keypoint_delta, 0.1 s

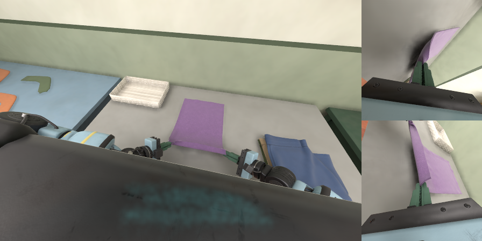R 218 551 228, -59 48 65, 15 -72 68, 2. L -61 540 271, 62 53 57, 3 -75 66, 3. Base. Head 12 52. Camera 626, 0 79 62, 100 0 0

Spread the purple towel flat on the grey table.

R499513482501499503499505497 L497513483498511495495504501 B500500500 E499500
